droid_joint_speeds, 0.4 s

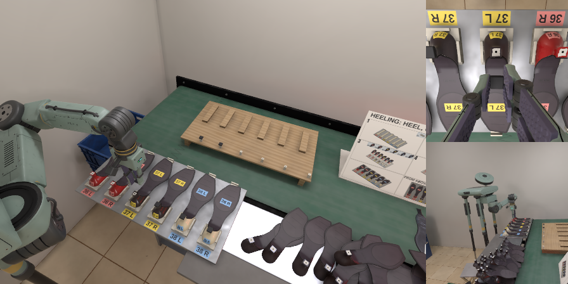R joints -77 100 64 139 -116 -99 -84, 508 24 149, 1 0 -100, -30 95 0, 16. Torso joints 598. Base. Camera 337 -460 783, 54 47 -70, 68 -73 3

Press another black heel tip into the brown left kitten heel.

[0.00, 0.00, 0.00, 0.00, 0.00, 0.00, 0.00, 0.93, 0.000, -0.072, -0.023, 0.000]
